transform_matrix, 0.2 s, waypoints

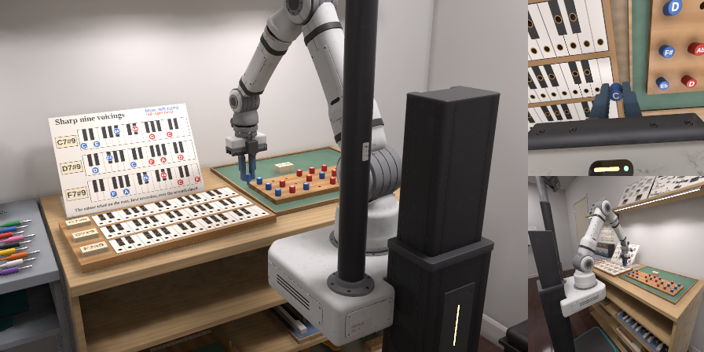R 515 69 96, -1 -1 -100, 0 -100 1, 17. Base. Camera -757 701 586, 83 -45 -33, -48 -88 -2
matrix: 1.000 0.000 -0.011 0.515 -0.001 -1.000 -0.006 0.069 -0.011 0.006 -1.000 0.096; gripper: 0.017
base: 0.000 0.000 0.000

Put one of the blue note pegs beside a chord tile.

matrix: 1.000 0.006 -0.005 0.521 0.006 -1.000 0.000 0.124 -0.005 0.000 -1.000 0.096; gripper: 0.000
base: 0.000 0.000 -0.001
